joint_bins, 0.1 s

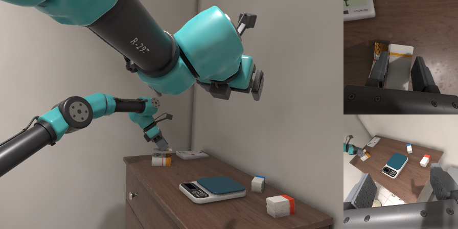R joints -13 -13 127 -59 4 -134, 499 -262 1339, 89 29 -36, 26 -96 -11, 94. L joints 2 57 38 8 61 128, 883 300 1037, 43 -41 -80, -68 -73 1, 42. Camera -21 -565 1353, 73 67 -13, 68 -74 4

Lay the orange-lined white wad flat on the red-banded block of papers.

128 128 128 128 128 128 255 129 131 126 129 127 127 75
